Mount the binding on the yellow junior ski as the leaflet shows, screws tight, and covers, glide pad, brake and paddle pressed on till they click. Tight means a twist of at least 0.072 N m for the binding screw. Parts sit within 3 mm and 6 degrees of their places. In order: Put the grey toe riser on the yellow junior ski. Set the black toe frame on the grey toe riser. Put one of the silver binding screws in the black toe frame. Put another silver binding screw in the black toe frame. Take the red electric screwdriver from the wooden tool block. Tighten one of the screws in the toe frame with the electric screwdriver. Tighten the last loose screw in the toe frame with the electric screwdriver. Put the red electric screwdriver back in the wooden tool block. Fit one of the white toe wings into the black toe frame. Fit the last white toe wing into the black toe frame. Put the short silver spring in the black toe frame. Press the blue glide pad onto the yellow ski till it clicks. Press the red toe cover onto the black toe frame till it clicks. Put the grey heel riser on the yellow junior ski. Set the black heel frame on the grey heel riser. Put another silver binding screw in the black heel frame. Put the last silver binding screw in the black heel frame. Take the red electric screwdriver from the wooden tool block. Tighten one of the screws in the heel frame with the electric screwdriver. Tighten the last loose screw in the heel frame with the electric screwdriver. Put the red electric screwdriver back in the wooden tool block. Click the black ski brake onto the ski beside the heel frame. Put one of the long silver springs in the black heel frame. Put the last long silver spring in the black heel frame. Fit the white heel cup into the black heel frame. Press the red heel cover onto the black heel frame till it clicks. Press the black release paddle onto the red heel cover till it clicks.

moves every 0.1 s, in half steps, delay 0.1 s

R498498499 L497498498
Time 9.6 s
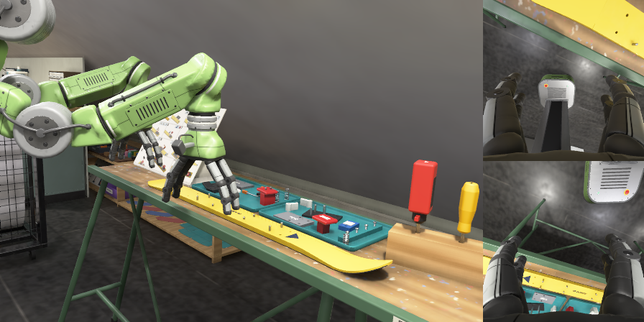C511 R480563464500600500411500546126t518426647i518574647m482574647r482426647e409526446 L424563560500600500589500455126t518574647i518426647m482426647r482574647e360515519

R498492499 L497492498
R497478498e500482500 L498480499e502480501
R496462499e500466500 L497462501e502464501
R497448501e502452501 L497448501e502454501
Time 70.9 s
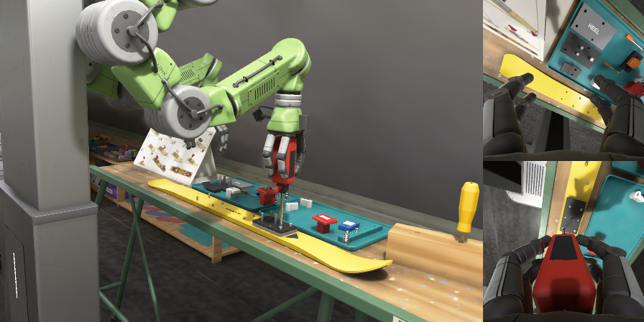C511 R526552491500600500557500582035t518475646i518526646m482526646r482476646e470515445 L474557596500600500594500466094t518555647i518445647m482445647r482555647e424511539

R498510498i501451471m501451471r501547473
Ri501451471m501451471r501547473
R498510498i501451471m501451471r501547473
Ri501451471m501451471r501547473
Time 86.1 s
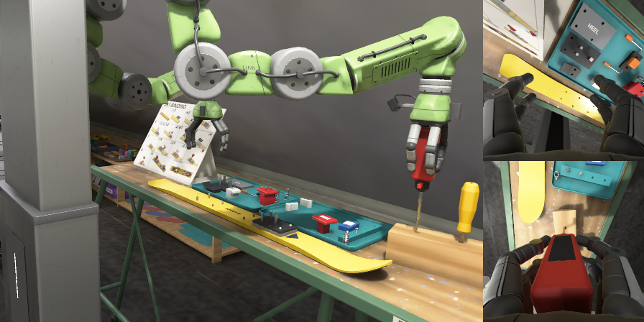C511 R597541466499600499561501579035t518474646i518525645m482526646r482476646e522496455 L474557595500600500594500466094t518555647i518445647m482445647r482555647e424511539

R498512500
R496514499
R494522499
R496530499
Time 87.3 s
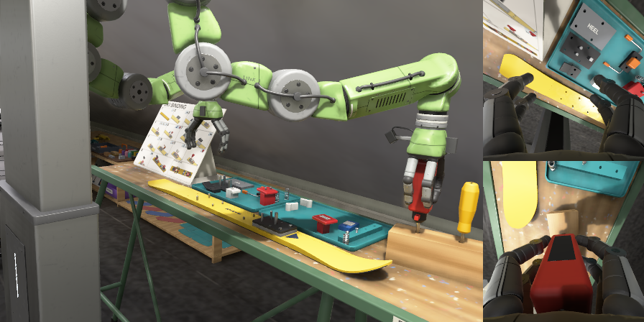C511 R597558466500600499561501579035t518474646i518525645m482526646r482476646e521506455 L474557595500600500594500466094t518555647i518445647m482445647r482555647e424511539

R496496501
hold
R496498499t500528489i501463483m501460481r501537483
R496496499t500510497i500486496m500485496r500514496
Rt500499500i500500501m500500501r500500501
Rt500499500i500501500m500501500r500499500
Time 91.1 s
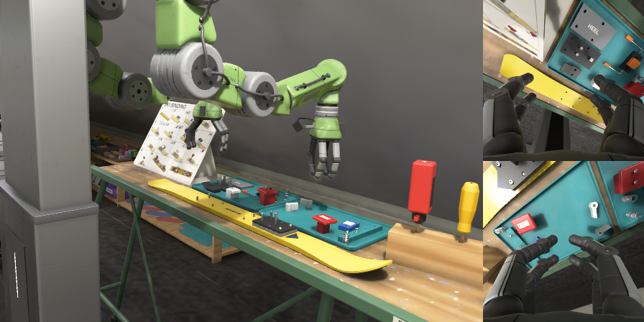C511 R555562533500600498480501598017t519484647i518516646m482516647r482484647e503508477 L474557596500600500594500466094t518555647i518445647m482445647r482555647e424511539

R456566569504474499500
R465554556504478499500
R472542542504484501500
R480530529502488500500
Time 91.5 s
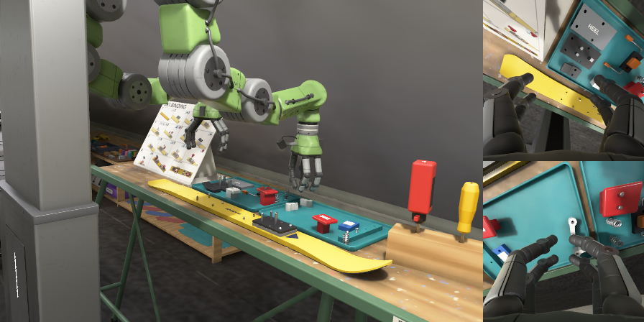C511 R547575547500600499463501593017t519484647i518516646m482517647r482483646e501511484 L474557596500600500594500466094t518555647i518445647m482445647r482555647e424511539

R486522518502492498500
R494510509
hold
R500498498
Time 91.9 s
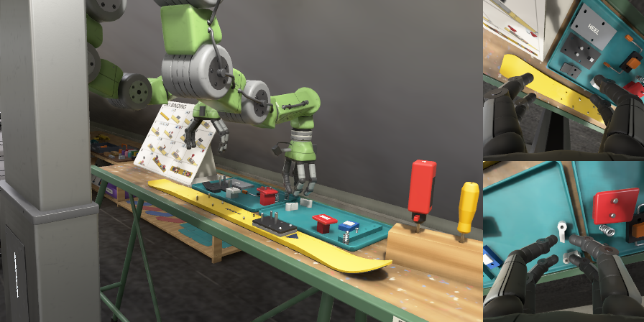C511 R545579551500600500459500591017t519484647i518516646m482517647r482483646e500512487 L474557596500600500594500466094t518555647i518445647m482445647r482555647e424511539

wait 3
R501498496
R501498494
hold
hold
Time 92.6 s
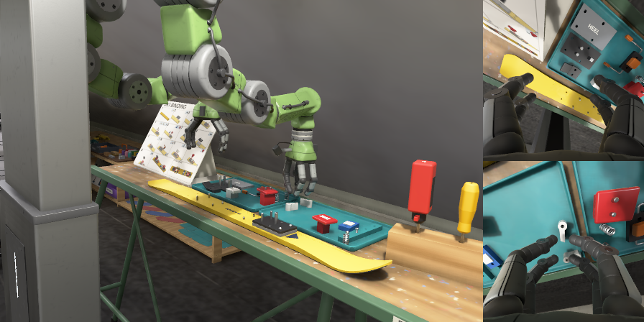C511 R545579550500600500459500591017t519484647i518516646m482517647r482483646e500512487 L474557596500600500594500466094t518555647i518445647m482445647r482555647e424511539

hold
R500512498
R501526496500502500500
R501534496
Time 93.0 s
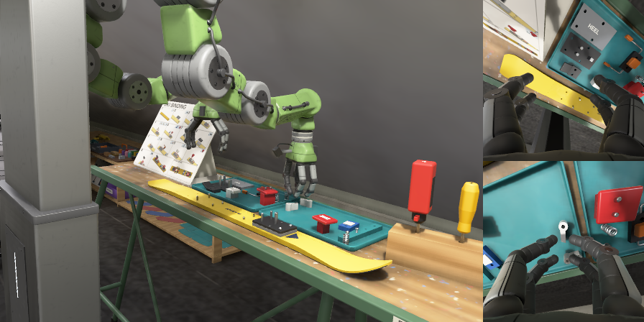C511 R545581550500600500459500591017t519484647i518516646m482517647r482483646e501513487 L474557596500600500594500466094t518555647i518445647m482445647r482555647e424511539

R500534498
R498530498
R498524498
R498512498
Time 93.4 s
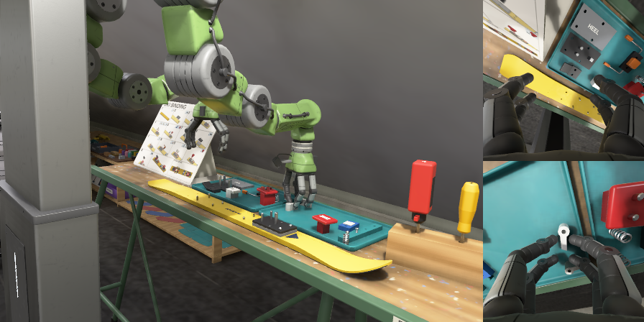C511 R545588550500600500460500592017t519484647i518516646m482517647r482483646e501514487 L474557596500600500594500466094t518555647i518445647m482445647r482555647e424511539

hold
R498500498
hold
Rt500503500i500498500m500497500r500503500
Rt500505500i500495500m500495500r500505500
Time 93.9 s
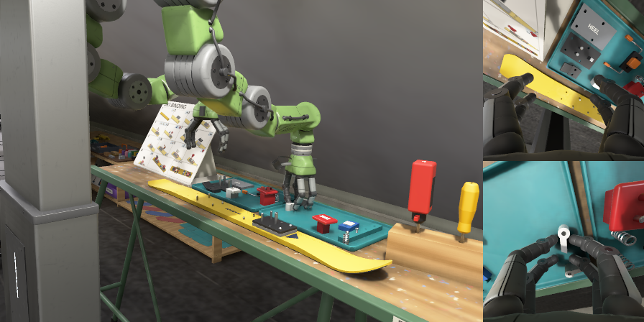C511 R545589550500600500460500592017t519484647i518516646m482517647r482483646e501515487 L474557596500600500594500466094t518555647i518445647m482445647r482555647e424511539

Rt500505500m500495500
Rt500505500i500495500m500495500r500505500
Rt500505500i500495500m500495500r500505500
Rt500500499i500500499m500495500r500505500
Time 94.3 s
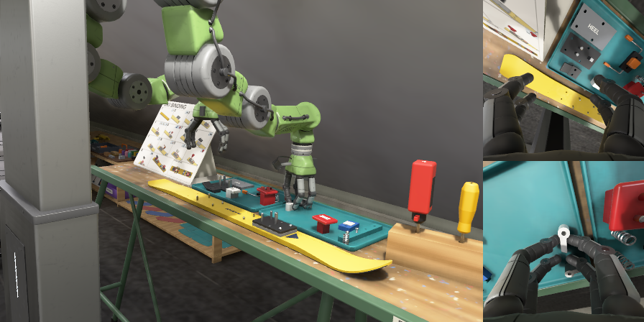C511 R545589550500600500460500592008t519489647i518512647m482511647r482489647e501515487 L474557596500600500594500466094t518555647i518445647m482445647r482555647e424511539

Rm500494500r500505500
Rt500502499i500498499m500497500r500503500
Rt500507498i500491498m500494497r500505497
Rt500511497i500485495m500489494r500511494
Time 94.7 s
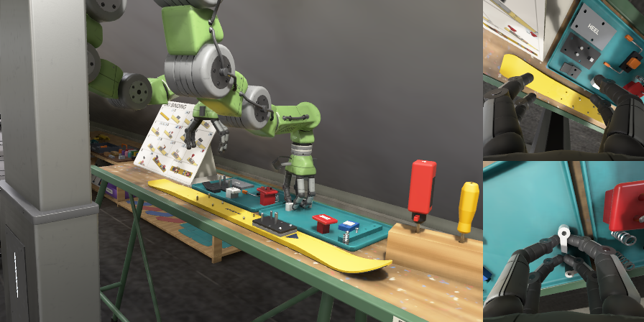C511 R545589550500600500460500592008t519489646i518513646m482507647r482493647e501515487 L474557596500600500594500466094t518555647i518445647m482445647r482555647e424511539

R498496498t500513495i500481492m500485491r500515492
R498492498
R498486498
R498484498
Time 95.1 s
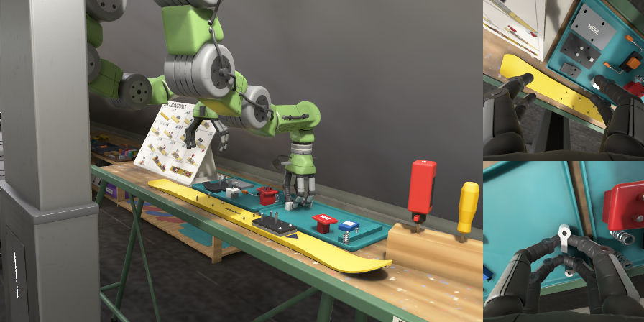C511 R545588550500600500460500592005t519491647i518511647m482505645r482494646e501515487 L474557596500600500594500466094t518555647i518445647m482445647r482555647e424511539

R498482498500498500500
R494480491500490500500
R487480483500478502500
R479478474500462502500
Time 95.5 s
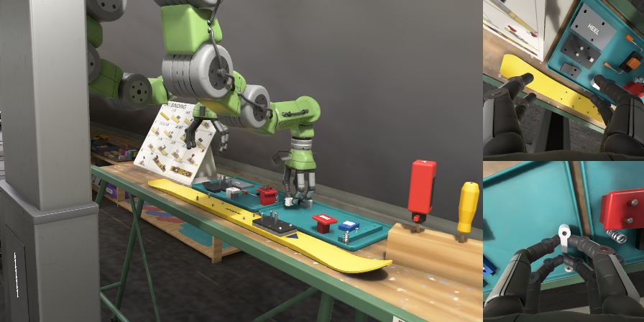C511 R544585549500600500455500590005t519491647i518511647m482505645r482494646e500515486 L474557596500600500594500466094t518555647i518445647m482445647r482555647e424511539

R470478464500450500500
R460478454498434500500
R453478446498422500500
R450480442500414500500
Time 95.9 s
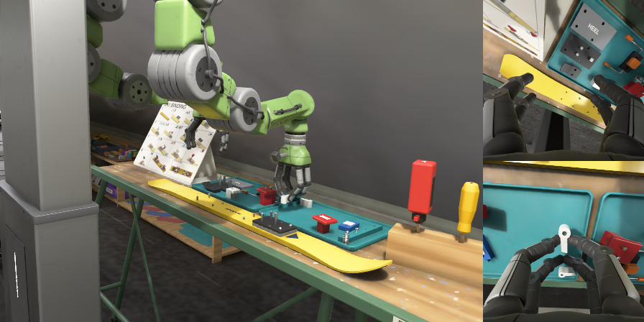C511 R538580541500600500424500565005t519491647i518511647m482505645r482494646e495516479 L474557596500600500594500466094t518555647i518445647m482445647r482555647e424511539

R448484439500410502500
R448486439498410502500
R448486439498410500500
R448488439498410500500
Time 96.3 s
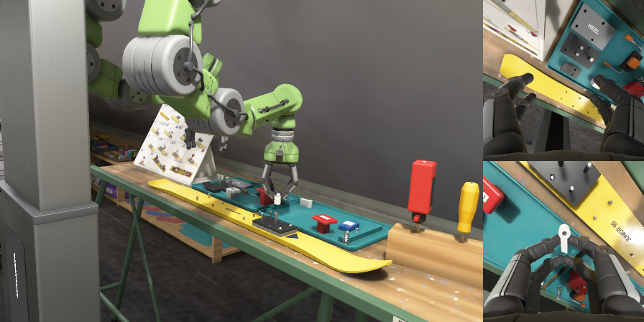C511 R527577529500600501400500507005t519491647i518511647m482505645r482494646e486516466 L474557596500600500594500466094t518555647i518445647m482445647r482555647e424511539

R448490439498410500500
R448494439498410502500
R450496442498412502500
R457500449498422502500
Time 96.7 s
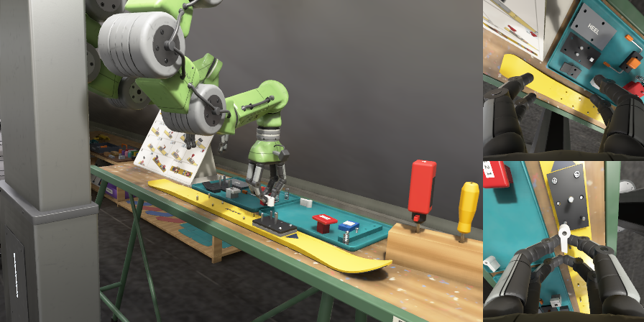C511 R517575517500600500416500445005t519491647i518511647m482505645r482494646e477514453 L474557596500600500594500466094t518555647i518445647m482445647r482555647e424511539

R463504456500436500500e474498456
R472508466500452500500e480506466 Le500500500
R478510476500466500500e486510477 Le500496500
R488504488500482502500
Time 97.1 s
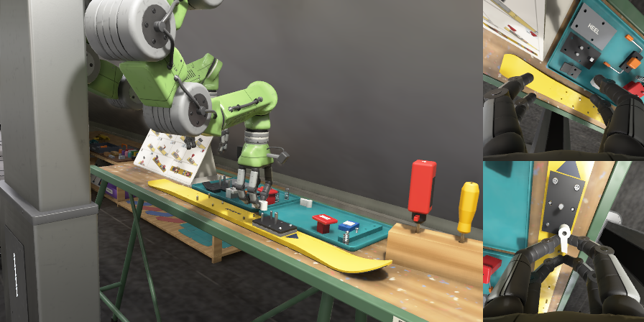C511 R510576509500600501447501415005t519491647i518511647m482505645r482494646e471514443 L474557596500600500594500466094t518555647i518445647m482445647r482555647e424512540

R495502493498494502500
hold
R498500500500500500500
hold
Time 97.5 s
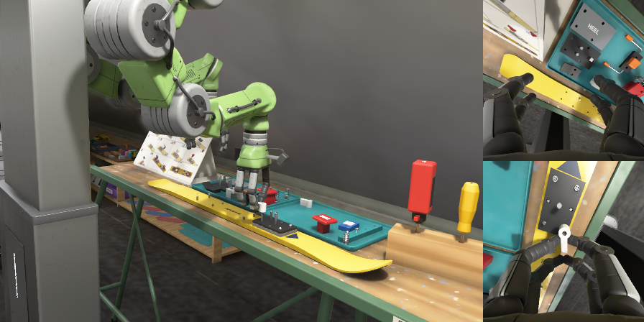C511 R509576508500600500451500413005t519491647i518511647m482505645r482494646e470514442 L474557596500600500594500466094t518555647i518445647m482445647r482555647e424511539

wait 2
R500504500500498500500
R500508502500494500500
R500510502
R498508502
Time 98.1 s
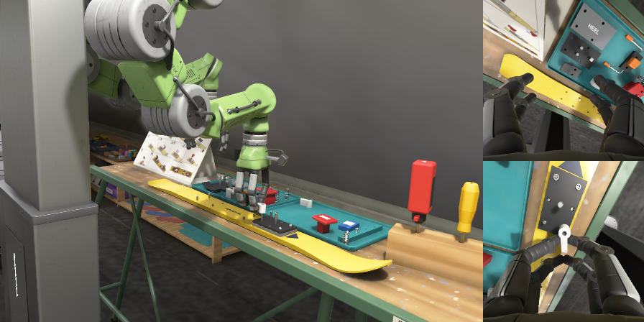C511 R509577508499600500453500412005t519491647i518511647m482505645r482494646e470514442 L474557596500600500594500466094t518555647i518445647m482445647r482555647e424511539

R498510500
R498510498
R498510498
R498510500
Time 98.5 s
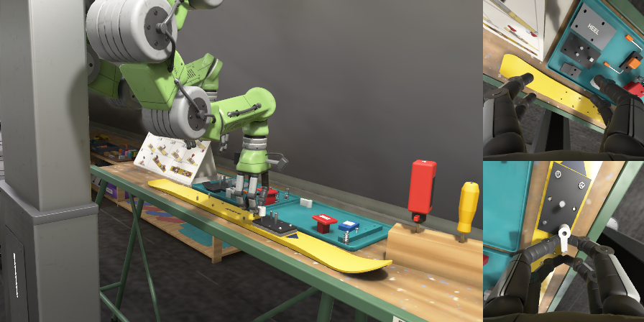C511 R509580509500600500454500411005t519491647i518511647m482505645r482494646e470515442 L474557596500600500594500466094t518555647i518445647m482445647r482555647e424511539

R498512500
R498512498
R498510498
R498508500
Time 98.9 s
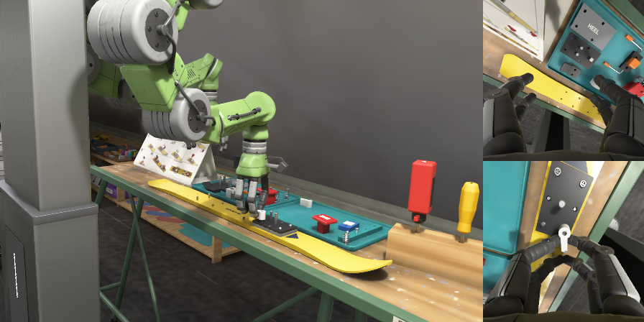C511 R509582509500600500454500411005t519491647i518511647m482505645r482494646e470516442 L474557596500600500594500466094t518555647i518445647m482445647r482555647e424511539

R498506500
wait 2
Rt500510495i500484493m500488494r500512494
R498498498t500504499i500493498m500495498r500505498
Rt500499500i500501500m500501500r500499500
R498496500t500499500m500501500
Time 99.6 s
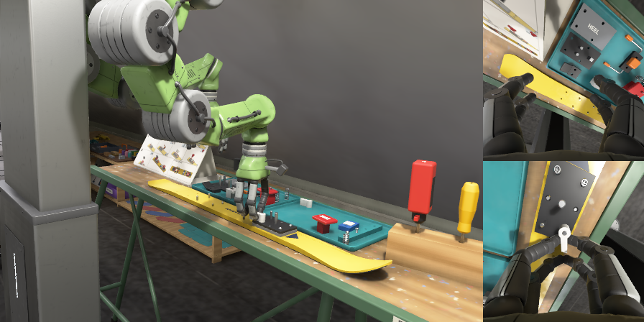C511 R509583509500600500454500411005t519491647i518512647m482505645r482494646e470517442 L474557596500600500594500466094t518555647i518445647m482445647r482555647e424511539

Rt500499500i500502500m500501500r500498500
R500494498t500498500i500502500m500502500r500498500
R500480498t500496500i500504500m500505500r500495500
R502464502t500495499i500505499m500508500r500493500
